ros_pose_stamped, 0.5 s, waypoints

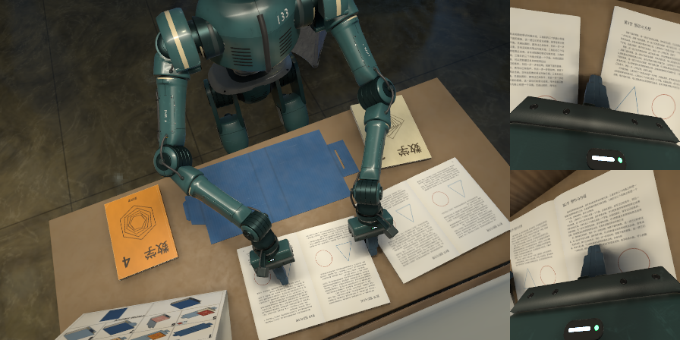R 665 -164 825, 56 12 -82, -9 -98 -20, 0. L 678 104 817, 52 -3 -85, -8 -100 -1, 0. Base. Camera 852 -216 1878, -46 8 -89, 34 94 -9
right_pose: {position: {x: 0.6650, y: -0.1641, z: 0.8250}, orientation: {x: -0.952, y: 0.072, z: -0.285, w: 0.083}}
right_gripper: {position: 0.0000}
left_pose: {position: {x: 0.6784, y: 0.1042, z: 0.8166}, orientation: {x: 0.961, y: -0.043, z: 0.273, w: 0.005}}
left_gripper: {position: 0.0000}
base: {forward: 0.0000, left: 0.0000, turn_left: 0.000}

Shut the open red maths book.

right_pose: {position: {x: 0.6633, y: -0.1623, z: 0.8132}, orientation: {x: -0.955, y: 0.072, z: -0.272, w: 0.091}}
right_gripper: {position: 0.0002}
left_pose: {position: {x: 0.6810, y: 0.0820, z: 0.8666}, orientation: {x: 0.960, y: -0.046, z: 0.275, w: 0.011}}
left_gripper: {position: 0.0005}
base: {forward: -0.0004, left: -0.0004, turn_left: 0.000}
